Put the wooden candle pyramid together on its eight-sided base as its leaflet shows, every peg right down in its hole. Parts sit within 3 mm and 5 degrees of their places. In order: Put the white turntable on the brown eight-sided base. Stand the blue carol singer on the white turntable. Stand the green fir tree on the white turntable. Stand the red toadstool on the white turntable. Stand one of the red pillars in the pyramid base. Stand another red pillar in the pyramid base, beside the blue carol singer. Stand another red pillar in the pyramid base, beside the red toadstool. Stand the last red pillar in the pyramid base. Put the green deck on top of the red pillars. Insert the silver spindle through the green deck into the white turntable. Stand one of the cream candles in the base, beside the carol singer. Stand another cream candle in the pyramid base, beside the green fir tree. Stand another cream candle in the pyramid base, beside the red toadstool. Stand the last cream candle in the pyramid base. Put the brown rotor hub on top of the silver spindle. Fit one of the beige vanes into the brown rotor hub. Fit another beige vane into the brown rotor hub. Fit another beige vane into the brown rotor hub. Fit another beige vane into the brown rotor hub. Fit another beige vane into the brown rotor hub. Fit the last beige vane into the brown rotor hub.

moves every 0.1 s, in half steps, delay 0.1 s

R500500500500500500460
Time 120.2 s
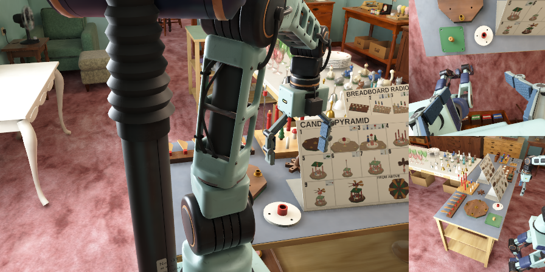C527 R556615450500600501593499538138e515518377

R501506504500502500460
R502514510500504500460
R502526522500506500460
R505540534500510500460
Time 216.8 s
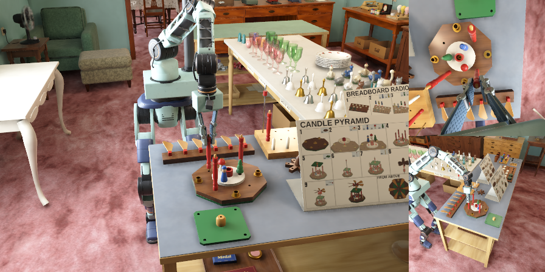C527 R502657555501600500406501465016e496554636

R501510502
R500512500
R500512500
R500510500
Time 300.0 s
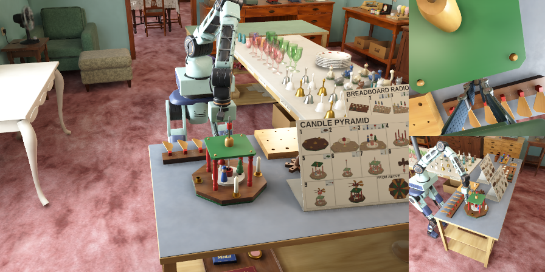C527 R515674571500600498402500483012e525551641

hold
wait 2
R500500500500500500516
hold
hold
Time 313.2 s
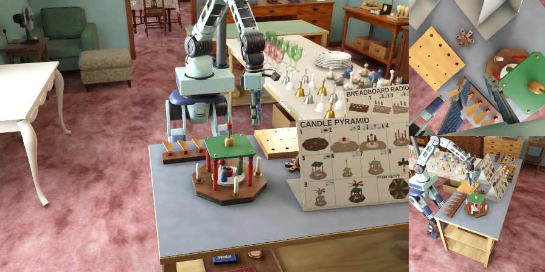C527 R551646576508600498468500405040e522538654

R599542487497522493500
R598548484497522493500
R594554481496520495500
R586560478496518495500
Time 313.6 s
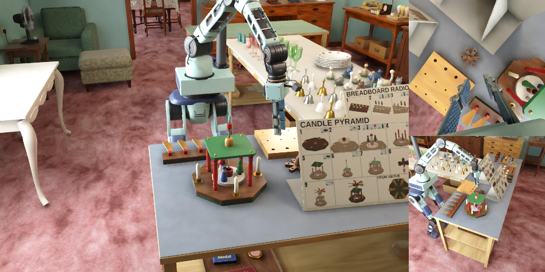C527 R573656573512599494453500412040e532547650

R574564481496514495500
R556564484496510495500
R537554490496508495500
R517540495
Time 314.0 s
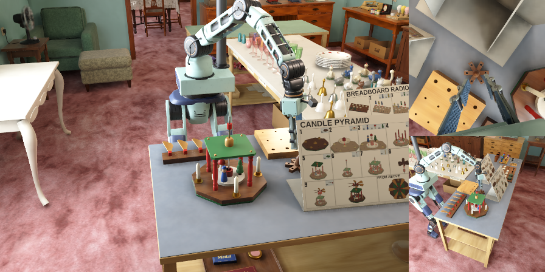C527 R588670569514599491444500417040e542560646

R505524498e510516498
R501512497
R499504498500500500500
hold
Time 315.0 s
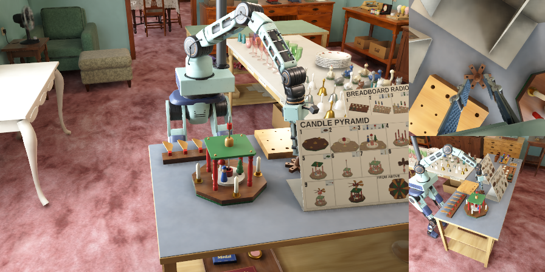C527 R589675569514598490443500418040e545564645

R502540499
R500546500
R500536500
R500520500
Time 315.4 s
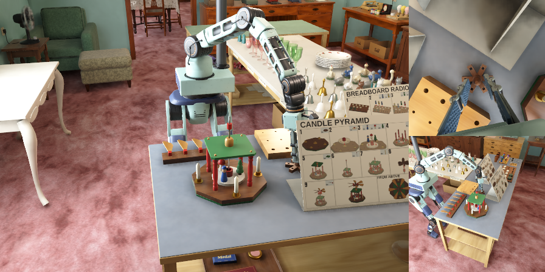C527 R590683569514598490443500418040e546568643

R500506500
hold
hold
R500500500500500500471
hold
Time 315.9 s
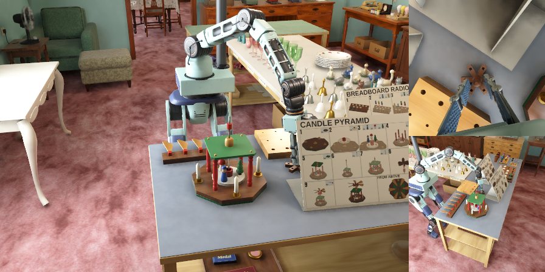C527 R590685569514598490443500418040e546570642

hold
hold
hold
hold
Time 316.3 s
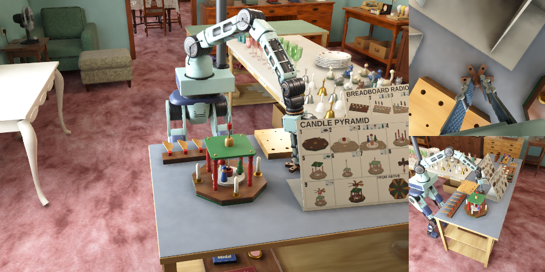C527 R590685569514598490443500418021e546570642

hold
R500494500
R498488501
R496474500
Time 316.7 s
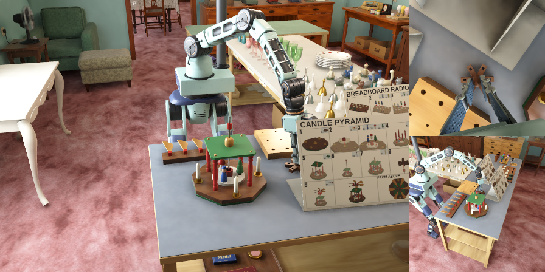C527 R590685569514598490443500418020e546569642

R491458500500502500500
R480438500500504500500
R470422500500506500500
R458410499500508500500
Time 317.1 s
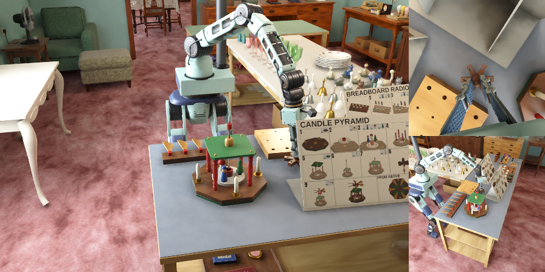C527 R587676569514598489442500419020e544563645

R452404499503508501500
R450404500503510501500e471446528
R451406497501510502500e474452531
R449404498500512500500e470452531
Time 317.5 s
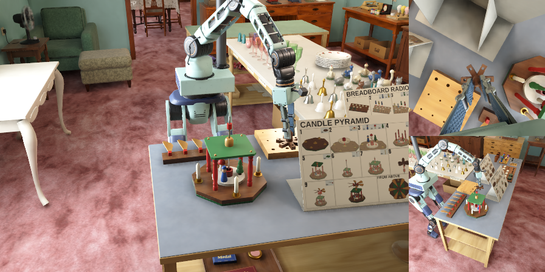C527 R578658569514598489438500422020e537550650

R447404499500512500500
R449406498503514501500
R448408496503514501500
R444410492501514502500
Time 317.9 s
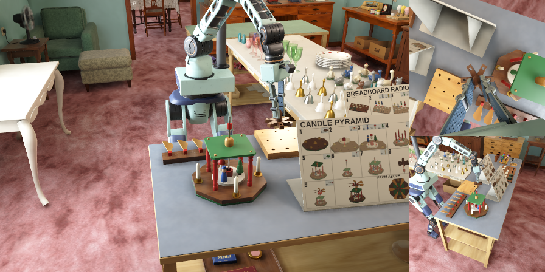C527 R566634569513598487429500429020e529540657

R438412488500516500500
R433420477500518500500
R425430467501520502500
R420448456503520501500
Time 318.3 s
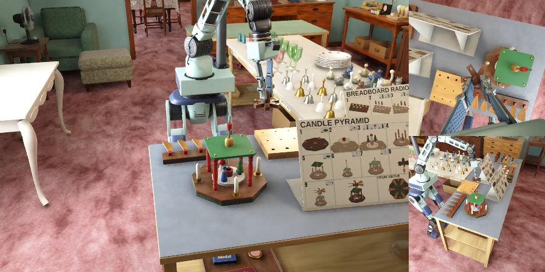C527 R552615566511598485421500438020e522535660

R418468446502522499500
R416488438500520500500
R417502434498520501500
R429516443498516501500e486532454
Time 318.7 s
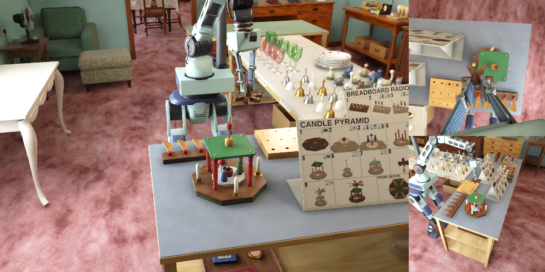C527 R533606555509599485412500452020e517538652

R442526451498512501500e489530461
R463528470e493520475
R481528486500502500500
R493518494500502500500
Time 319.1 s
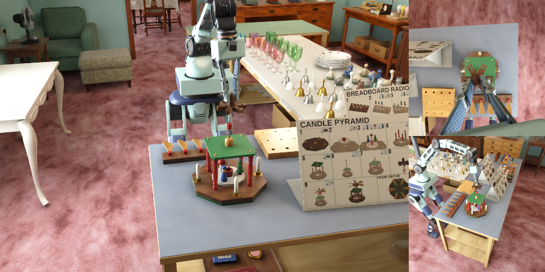C527 R521611544507599484409500460020e514544643

R499508498
hold
hold
hold
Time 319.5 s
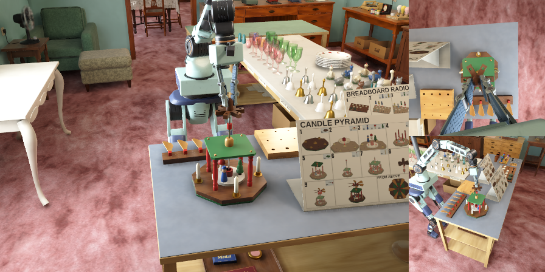C527 R520614544507599484408500460020e514545642

hold
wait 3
R500502500498500501500
R500506500497500499500
R498510501
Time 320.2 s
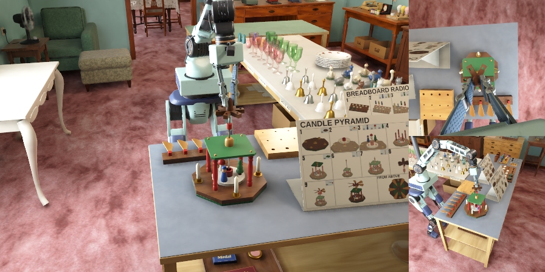C527 R520614544507598484408500460020e515545643

R498512501
R500512500
R500510500498500501500
R500510500
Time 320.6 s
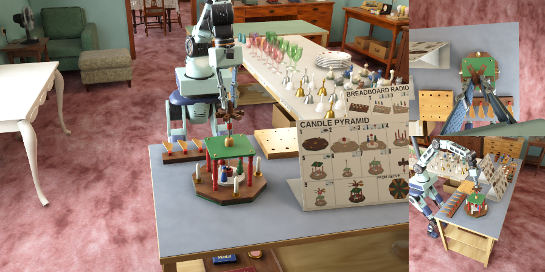C527 R520617544508598483408500460020e515544643

R500510500
R500512500
R500512500
R500512500
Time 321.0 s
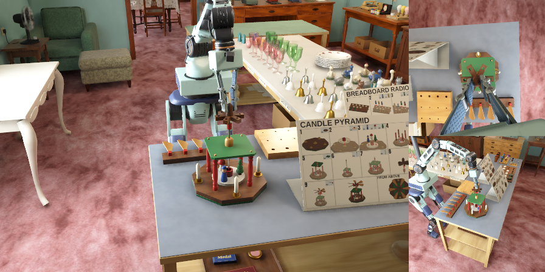C527 R520619544507598483408500460020e515544643

R500512500
R500512500
R500510500
R500510500
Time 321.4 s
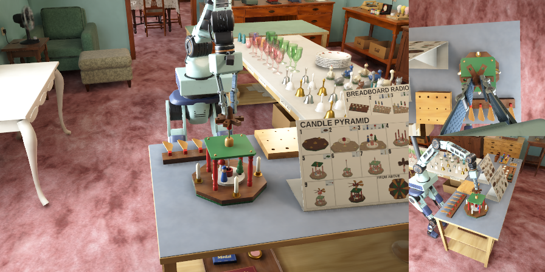C527 R520622544507598483408500460020e515545643

R500510500
R500510500
hold
hold
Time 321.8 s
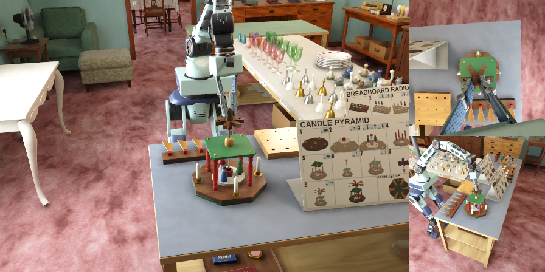C527 R520623544507598482408500460020e515545643

R500500500
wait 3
R499500498500500500520
hold
hold
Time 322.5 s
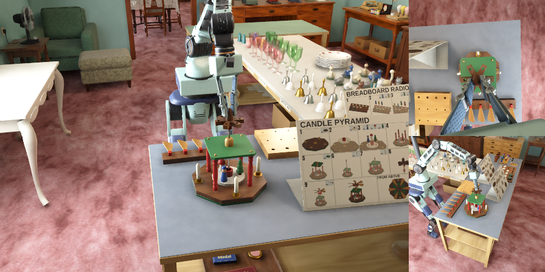C527 R520623544507598482408500460023e515545643

hold
hold
R501494502
R501484502
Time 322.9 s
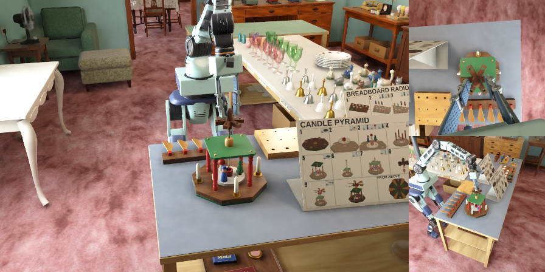C527 R520623544507598483408500460041e515545643

R500468500
R500458500
R514452511503486501500
R530450524503468501484
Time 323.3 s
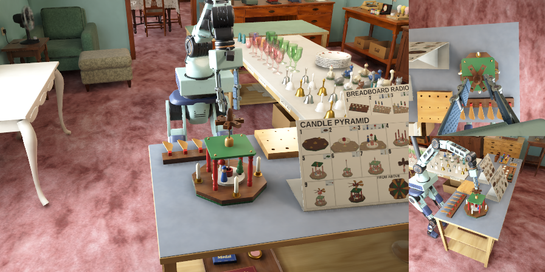C527 R520617544507598482408500460041e515544644

R543464534503452501500
R548488540503440503500
R544510542503434503500
R536522543503434503500
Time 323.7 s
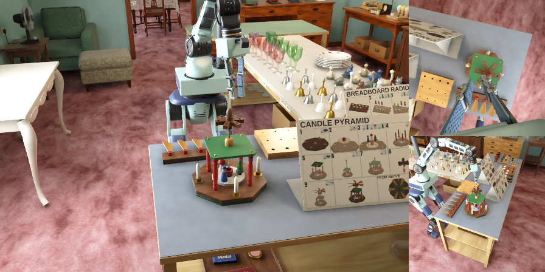C527 R528610551511599487427499432025e514541647

R526532545503434503500
R522538545502434505500
R517544545502434505500e505492511
R513546545502434504500e505494511
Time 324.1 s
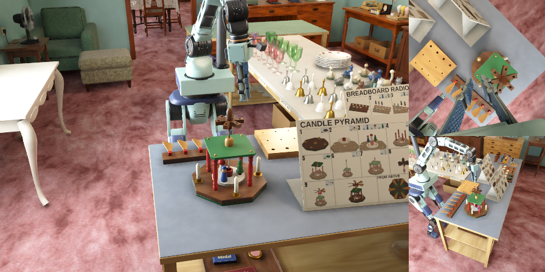C527 R535617561511599495470499405024e513538650

R510550544502432504500e500492511
R508552544500432504500
R508554542498434505500
R506554543498434505500
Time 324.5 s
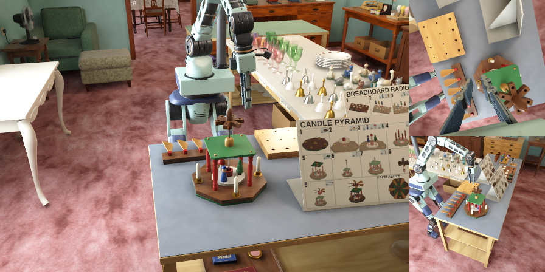C527 R537627570509600501521499402025e514536652

R503552542498434505500
R504556544498434505500
R506556543497434503500
R505558546496432502500
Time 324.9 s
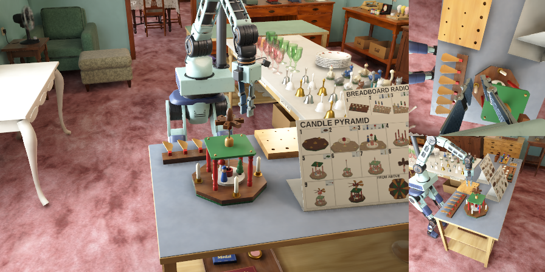C527 R539640579503600502565499424025e513535655

R505560546496434502500
R506566548496434502500
R506572550496436502500e505500502
R506578554495434502500
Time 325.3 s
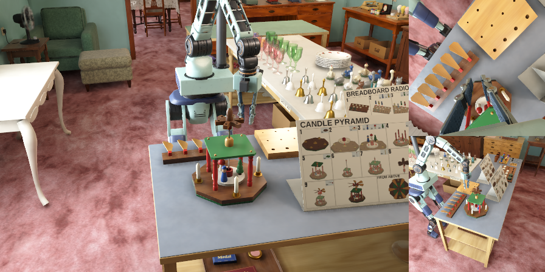C527 R540653589501600500594499466025e512534656

R505576550496444500500
R504574544497456499500
R502564530497470499500
R504548518497480499500e499518477
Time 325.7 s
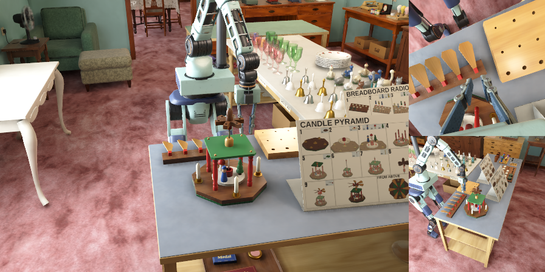C527 R541669599500600498600500505025e514536653

R501528508500490500500e492512482
R499512503
R500504500500500500500
hold
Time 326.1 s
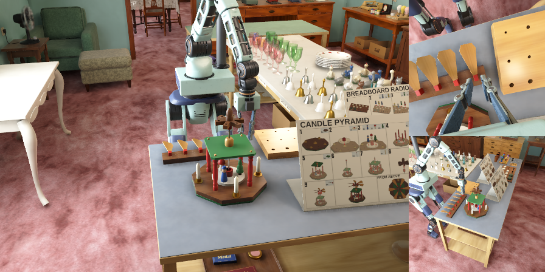C527 R541678602501600497598500518025e513538650

hold
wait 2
R498508496497500499500
R497518493
R498530495e497518477
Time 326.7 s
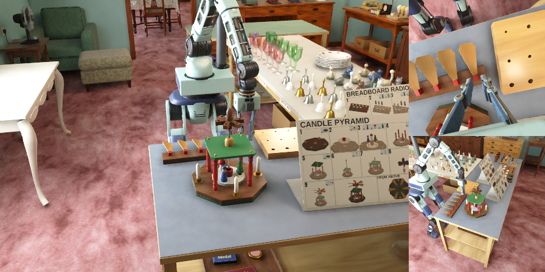C527 R541679602501600495598500519025e513539649

R499536498e500520474
R500528500e504516483
R500516500
R500506500
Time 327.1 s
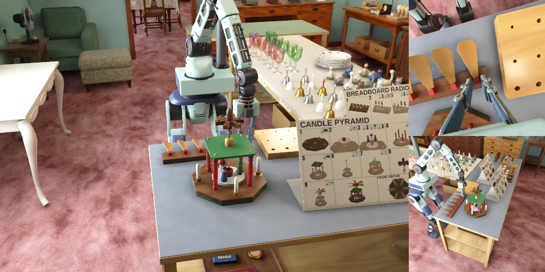C527 R541685601501600495598500519025e514543645

hold
hold
R500500500500498500482
hold
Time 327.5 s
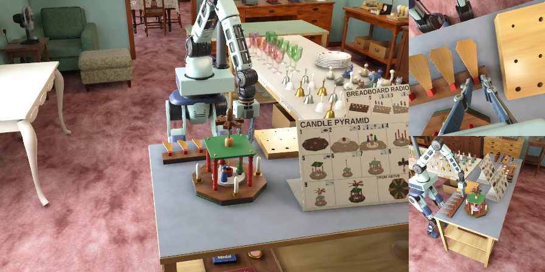C527 R541686601501600495598500519024e514543644

hold
hold
hold
hold
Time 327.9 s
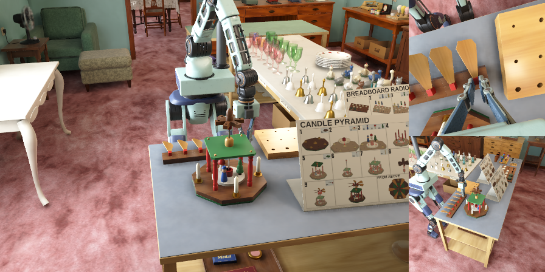C527 R541686601501600495598500519013e514543644

hold
R500498500504500498500
R500496500
R499490498
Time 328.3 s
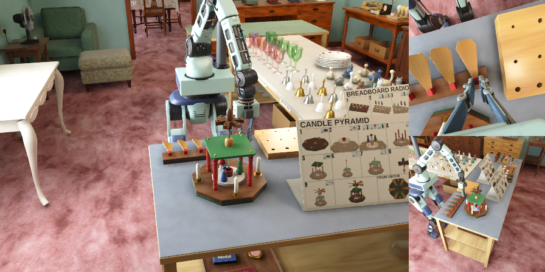C527 R541686601502600497598499519013e513543644

R499482498502500499500
R500476500
R500480500
R500490500
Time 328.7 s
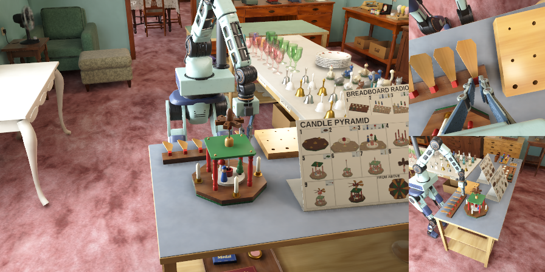C527 R541682601502600498598498519013e511542645

R500498500
hold
hold
R500484496500504500500
R500466489500508500500
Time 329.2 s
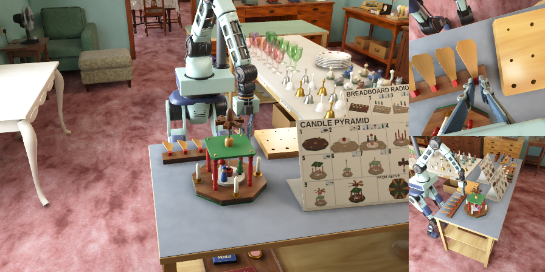C527 R541681601502600498598498519013e510541646

R499450478500512500500
R501438467500520500500
R502428454500530500500
R499420444501538502500
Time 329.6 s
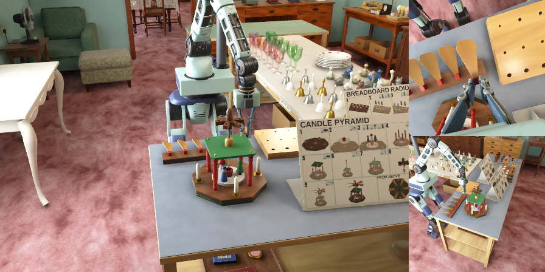C527 R541671597502600497600498509013e508537650

R500418439503544501500
R501420436503550501500
R501422436501554502500
R501424436500554500500
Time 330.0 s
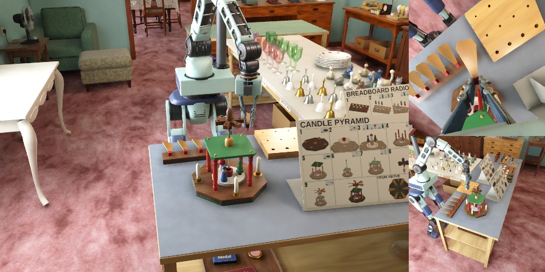C527 R541652584501600498597499476013e508536651

R501422436500556500500
R498422435501558502500
R496424432501560502500
R494428431502560499500
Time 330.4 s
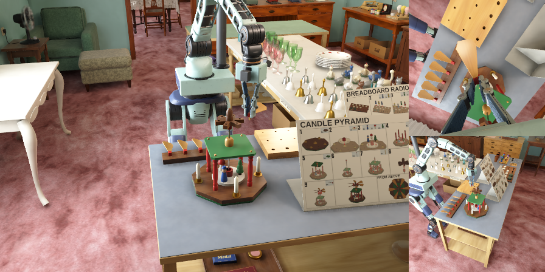C527 R540635570500600498578499438013e510538649

R485432426502560499500
R474444426500558500500
R463466431500554500500
R457490440500546500500
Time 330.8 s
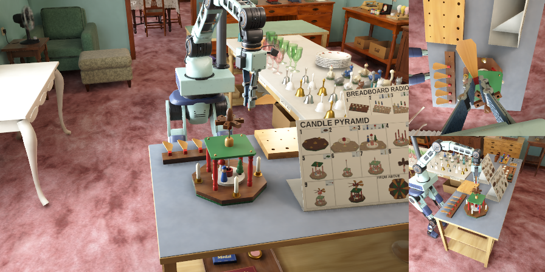C527 R537619555500600500543500410013e512548639

R464512457500530500500
R475522474500516500500
R488516488500508500500
R496508495
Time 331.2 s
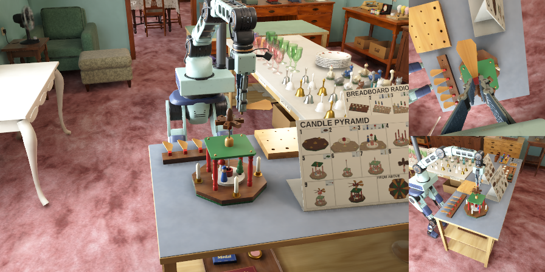C527 R530619546500600500520500402013e510558630

hold
R499502498498500501500
hold
hold
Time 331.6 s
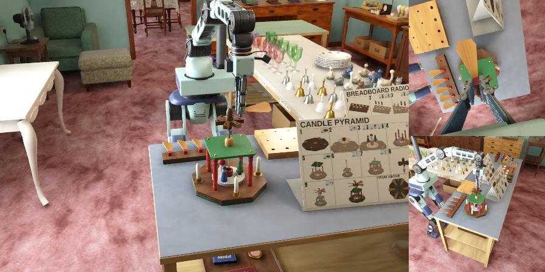C527 R529621544500600500518500402013e510558630

hold
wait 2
R501502502501500502500
R499506503500500504500
R499510503500500504500
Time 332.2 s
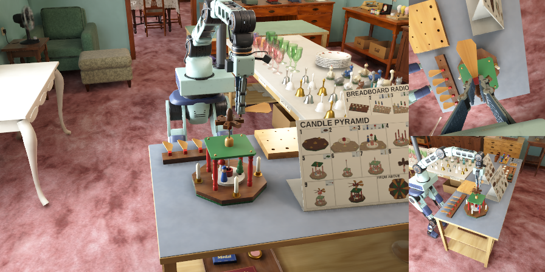C527 R529621545499600500518500402013e511558630

R501510502
R500512500
R497512499
R497512499
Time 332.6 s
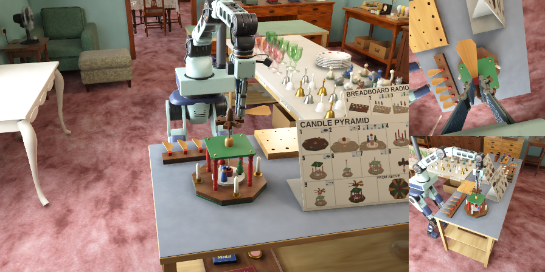C527 R529624545498600500518500402013e511558630

R500512500
R500512500
R500508500
R500504500
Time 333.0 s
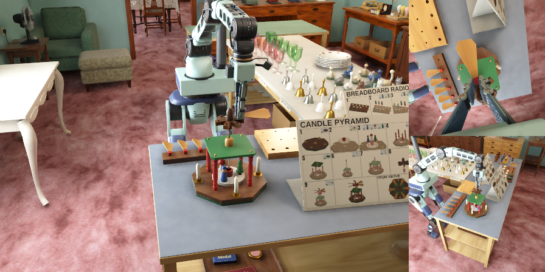C527 R529626545498600500518500402013e511558630

hold
R500502500
hold
R500502500500500500510
R500502500500500500508
hold
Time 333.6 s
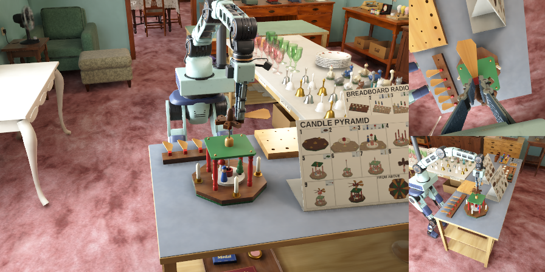C527 R529627545498600499518500402014e511558631

hold
R500496500
R500486500
R500474500
